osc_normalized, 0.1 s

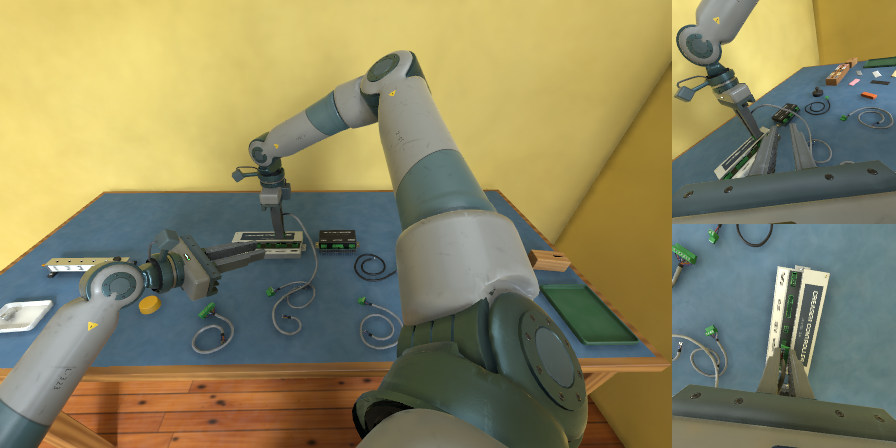R 640 -536 77, 0 0 -100, 59 -81 0, 14. L 544 -375 172, -11 -93 -36, -97 18 -16, 22. Camera 131 -100 596, 45 -66 -60, -82 -57 1

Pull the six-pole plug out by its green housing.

[-0.040, 0.016, 0.045, 0.016, -0.023, 0.059, 0.87, -0.003, 0.003, 0.003, 0.000, 0.000, 0.000, 0.65]
